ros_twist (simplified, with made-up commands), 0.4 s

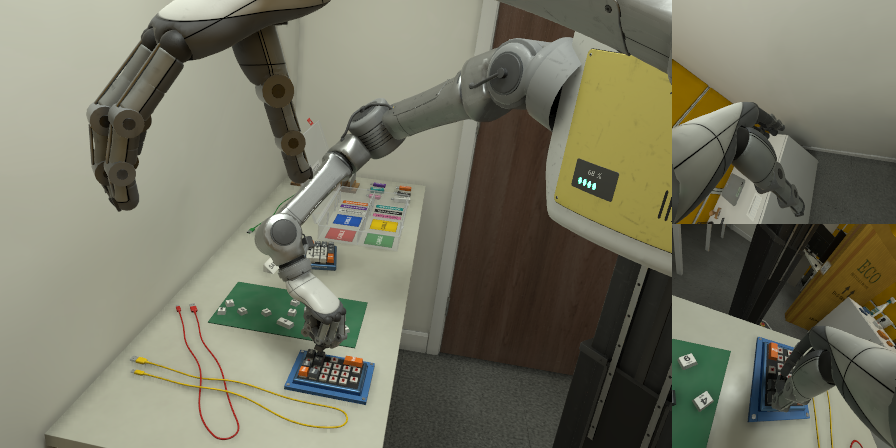R 332 -394 54, 1 -1 -100, -42 91 -2, 2, tips 17 37 123, 19 62 124, 7 48 68, -11 46 60. L 675 35 576, 0 0 -100, -100 0 0, 104, tips 9 10 133, 25 -112 135, 6 -113 135, -11 -113 131. Base. Camera 784 388 697, -47 -79 -39, -87 48 7

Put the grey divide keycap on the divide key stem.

right_twist: {linear: {x: 0.044, y: 0.053, z: -0.019}, angular: {x: 0.00, y: 0.01, z: 0.77}}
right_gripper: {position: 0.000}
right_thumb: {thumb_x: 0.000, thumb_y: 0.000, thumb_z: 0.000}
right_index: {index_x: 0.000, index_y: 0.000, index_z: 0.000}
right_middle: {middle_x: 0.000, middle_y: 0.000, middle_z: 0.000}
right_ring: {ring_x: 0.000, ring_y: 0.000, ring_z: 0.000}
left_twist: {linear: {x: 0.001, y: 0.001, z: 0.000}, angular: {x: 0.00, y: 0.00, z: 0.00}}
left_gripper: {position: 0.104}
left_thumb: {thumb_x: 0.000, thumb_y: 0.000, thumb_z: 0.000}
left_index: {index_x: 0.000, index_y: 0.000, index_z: 0.000}
left_middle: {middle_x: 0.000, middle_y: 0.000, middle_z: 0.000}
left_ring: {ring_x: 0.000, ring_y: 0.000, ring_z: 0.000}
cmd_vel: {linear: {x: 0.000, y: 0.000}, angular: {z: 0.000}}
